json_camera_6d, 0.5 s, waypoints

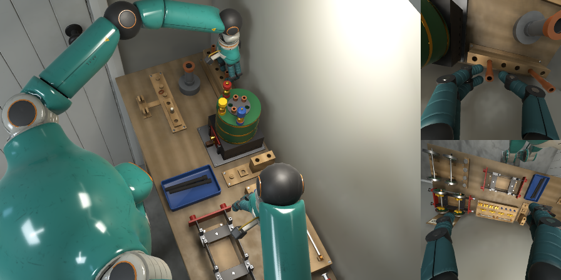R 107 185 897, -1 48 87, -61 -70 38, 126, tips 0 -75 146, 12 74 147, -12 74 147. L 53 -219 1423, 0 46 89, -53 -75 39, 26, tips 0 22 146, 12 -21 147, -12 -21 147. Base. Camera 1277, 2 -48 -87
{"right": {"position": [0.107, 0.185, 0.897], "rotation": [-0.795, 0.526, -0.301, -0.606, -0.699, 0.380], "gripper": 0.126, "thumb": [0.000, -0.075, 0.146], "index": [0.012, 0.074, 0.147], "middle": [-0.012, 0.074, 0.147]}, "left": {"position": [0.053, -0.219, 1.423], "rotation": [-0.847, 0.473, -0.245, -0.532, -0.753, 0.387], "gripper": 0.026, "thumb": [0.000, 0.022, 0.146], "index": [0.012, -0.021, 0.147], "middle": [-0.012, -0.021, 0.147]}, "base": [0.000, 0.000, 0.000]}

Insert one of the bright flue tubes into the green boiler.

{"right": {"position": [0.107, 0.185, 0.898], "rotation": [-0.796, 0.526, -0.301, -0.606, -0.699, 0.380], "gripper": 0.126, "thumb": [0.000, -0.075, 0.146], "index": [0.012, 0.074, 0.147], "middle": [-0.012, 0.074, 0.147]}, "left": {"position": [0.053, -0.219, 1.423], "rotation": [-0.847, 0.471, -0.244, -0.531, -0.753, 0.389], "gripper": 0.007, "thumb": [0.000, 0.013, 0.146], "index": [0.012, -0.012, 0.147], "middle": [-0.012, -0.010, 0.147]}, "base": [0.000, 0.000, 0.000]}
